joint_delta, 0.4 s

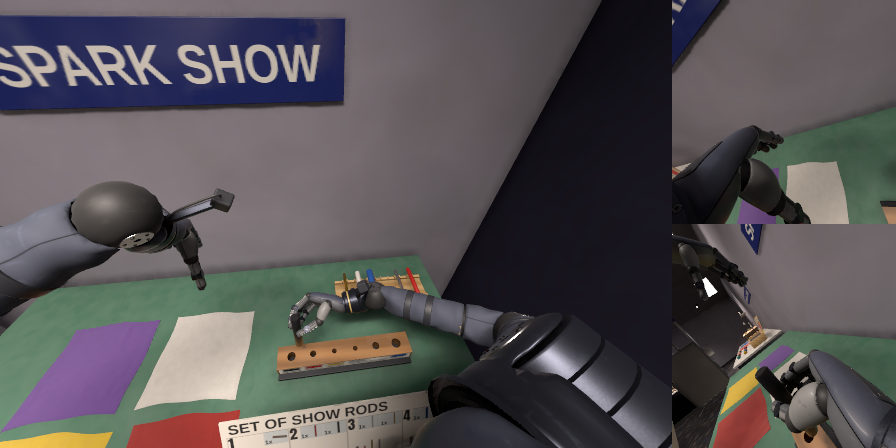R joints 5 46 -36 100 133 -37 -24, 406 -92 980, -28 92 -27, 94 32 9, 14, tips 15 31 124, 20 60 125, 4 61 125, -12 59 121, -27 58 109. L joints 89 28 -76 113 57 -98 79, 518 48 1204, 0 0 -100, -100 0 0, 96, tips 15 12 123, 21 -106 124, 4 -106 125, -13 -107 122, -28 -104 102. Torso joints 829. Base. Head -30 40. Camera 124 -43 1551, 66 -39 -64, -50 -86 0

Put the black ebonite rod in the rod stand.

R511448459470477528477486t500527489i500484494m501492497r500496499l500500500 L500500500501500500501500 B500500500
